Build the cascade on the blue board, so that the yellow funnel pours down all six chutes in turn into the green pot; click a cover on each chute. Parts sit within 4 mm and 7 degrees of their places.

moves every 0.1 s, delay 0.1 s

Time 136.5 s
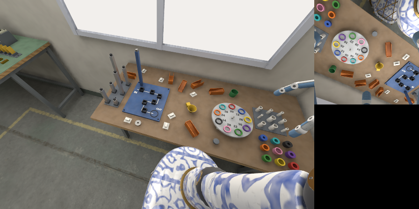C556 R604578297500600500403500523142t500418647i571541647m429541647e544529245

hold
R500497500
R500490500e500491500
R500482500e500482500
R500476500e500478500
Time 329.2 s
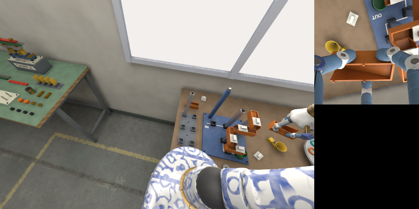C556 R644635313500600500451500587042t500473646i524511645m471517647e597546252

R469476532500491501500i493501498m511492496
R469478533500490501500
R469483532500491501500
R472490529500492500500
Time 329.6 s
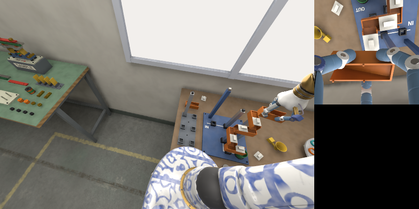C556 R629624328500600500438500578042t500473646i523512645m471516647e591542259

R475499526501493500500
R478506523501494501500
R482513518500494501500
R488518512500495500500
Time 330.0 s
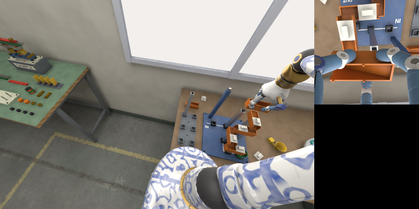C556 R620625337500600500431500573042t500473646i523512645m471516647e591542263

R494519507500496500500e509507504
R497518503i493502498
R499511501
hold
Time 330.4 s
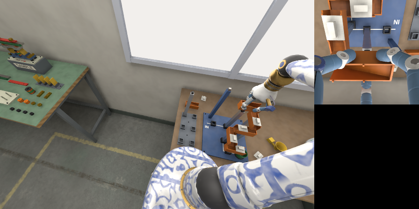C556 R617633340499600500428500569042t500473646i523512645m470516647e594545266

Ri494497498m513494496
hold
R500500499501499500500
R500501498502499499500
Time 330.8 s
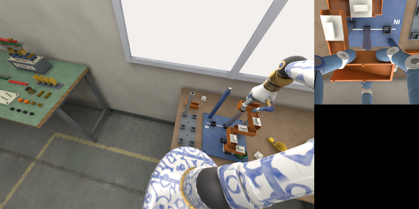C556 R617634340500600500427499569042t500473646i523511645m471517647e594545266

R499502498503499498500i493500498m511492496
R500503499503499499500
R500504499
R500504500
